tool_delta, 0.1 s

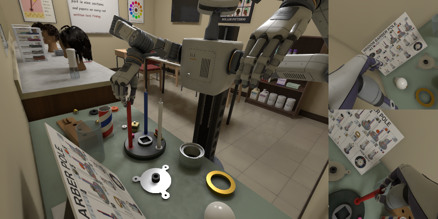R -119 248 557, 1 100 -2, -52 -1 -86, 4, tips 17 33 125, 15 60 126, 7 45 69, -10 42 61, -22 41 56. L 206 87 367, 0 100 0, 80 0 60, 96, tips 15 12 123, 21 -106 124, 4 -106 125, -13 -107 122, -28 -104 102. Base. Camera 470, 2 44 90, 100 -5 0

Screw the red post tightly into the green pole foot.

R501500500500500500505t500498499i500504499m500500499r500500499l501500499 L499500500 B500500500
